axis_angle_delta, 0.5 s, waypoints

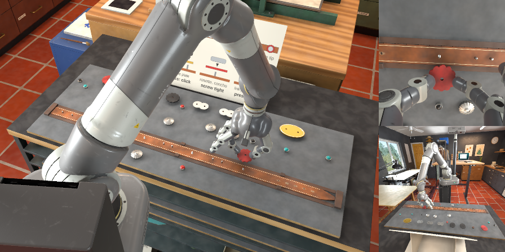R 408 -356 67, 0 1 -100, 31 95 1, 27, tips 0 -23 176, 30 98 175, 0 28 178, -30 98 175. Base. Camera -344 -231 958, 69 5 -73, 7 -100 1

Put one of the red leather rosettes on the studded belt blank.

position: -0.9 -0.1 -0.1; rotation: -0.76 0.57 -0.29 0.3; gripper: 1.2; thumb: 0.0 0.6 -0.2; index: 0.0 0.0 0.0; middle: 0.0 -0.9 -0.2; ring: 0.0 0.0 0.0
base: 0.0 0.0 0.0
